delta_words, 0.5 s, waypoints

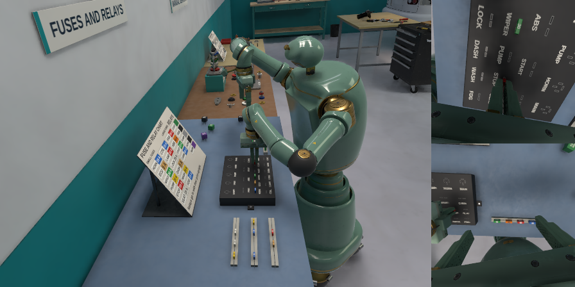R 91 508 1309, 0 100 0, -17 0 99, 110. L 108 700 1110, 0 100 1, -100 0 10, 4. Base. Camera 765, -4 48 88, 100 8 0

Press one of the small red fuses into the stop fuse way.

R right 0 tipaway 0 L down 12 away 1 close 4 B500500500
